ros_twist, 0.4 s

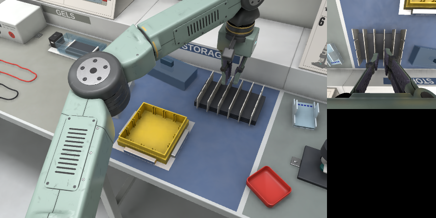R 844 -210 100, 0 0 -100, 26 97 0, 14. Base. Camera 204 -180 676, 64 16 -75, 20 -98 -4

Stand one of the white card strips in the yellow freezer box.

twist: {linear: {x: -0.002, y: 0.017, z: -0.031}, angular: {x: 0.00, y: 0.00, z: 0.00}}
gripper: {position: 0.014}
cmd_vel: {linear: {x: 0.000, y: 0.000}, angular: {z: 0.000}}
